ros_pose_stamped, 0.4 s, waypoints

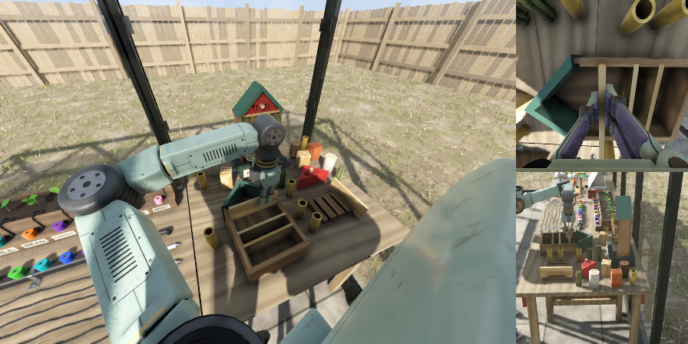R 523 -297 117, 0 2 -100, -98 18 0, 8. Base. Camera 224 -50 562, 61 -45 -65, -59 -80 0
pose: {position: {x: 0.5230, y: -0.2973, z: 0.1166}, orientation: {x: -0.639, y: 0.769, z: 0.007, w: 0.004}}
gripper: {position: 0.0080}
base: {forward: 0.0000, left: 0.0000, turn_left: 0.000}

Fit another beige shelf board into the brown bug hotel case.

pose: {position: {x: 0.5232, y: -0.2965, z: 0.0792}, orientation: {x: -0.639, y: 0.769, z: 0.001, w: 0.001}}
gripper: {position: 0.0056}
base: {forward: -0.0001, left: 0.0000, turn_left: 0.000}
